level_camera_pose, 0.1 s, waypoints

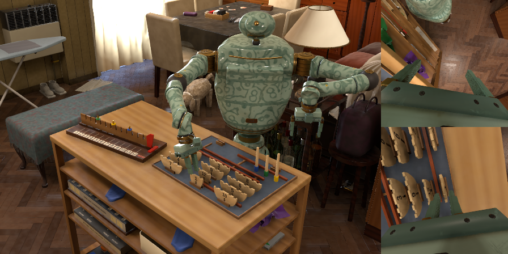R 4 939 1416, 20 96 -22, -72 0 -69, 22. L 515 921 1678, 0 100 0, 99 0 -11, 110. Base. Camera 1016, 0 47 88, 100 1 0
R501735604520596478428500431022 L629730670500600500599500489110 B500500500

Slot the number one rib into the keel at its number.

R501743604520596479428500431016 L629730669
